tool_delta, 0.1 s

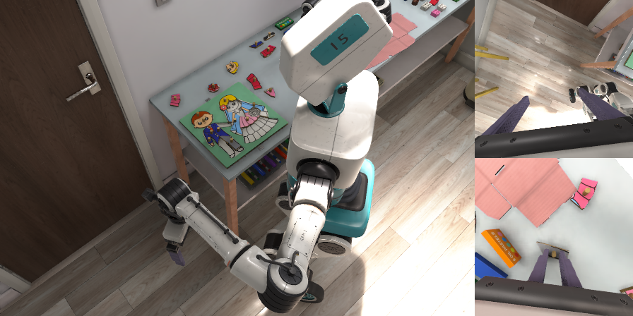R 278 1275 1395, 0 100 0, -29 0 -96, 27. L -156 1038 410, 0 100 0, 28 0 96, 128. Base. Camera 1304, -2 84 54, 100 2 0

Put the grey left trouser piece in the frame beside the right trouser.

R500499504501500500473 L500500500
